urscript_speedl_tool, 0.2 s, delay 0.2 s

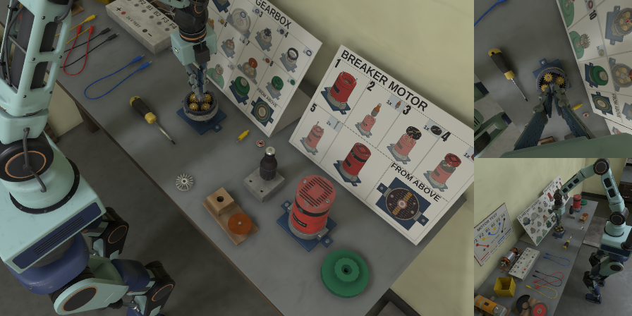R -104 884 812, 0 100 0, 86 0 51, 6. Base. Camera 1005, 0 84 55, 100 0 0

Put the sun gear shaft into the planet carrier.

speedl(in_tool([0.000, 0.002, 0.003, 0.00, 0.00, 0.00]), a=5)
rq_move(255)
set_base([0.000, 0.000, 0.00])
